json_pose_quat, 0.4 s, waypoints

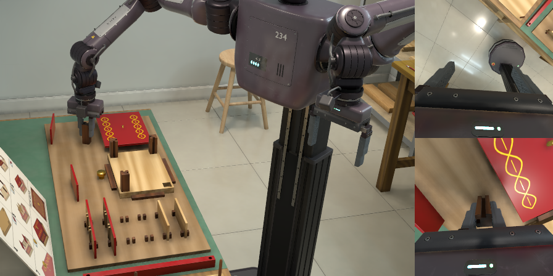R 303 -595 52, 0 0 -100, -52 86 0, 24. L 361 362 425, 0 0 -100, 0 -100 0, 110. Base. Camera 1466 938 1103, -67 -57 -48, -67 74 6
{"right": {"position": [0.303, -0.595, 0.052], "rotation": [0.001, 0.269, -0.963, -0.001], "gripper": 0.024}, "left": {"position": [0.361, 0.362, 0.425], "rotation": [0.000, 1.000, 0.000, -0.001], "gripper": 0.110}, "base": [0.000, 0.000, 0.000]}

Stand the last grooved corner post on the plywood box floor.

{"right": {"position": [0.302, -0.575, 0.106], "rotation": [0.000, 0.289, -0.957, 0.007], "gripper": 0.000}, "left": {"rotation": [0.001, 1.000, 0.000, -0.001]}}
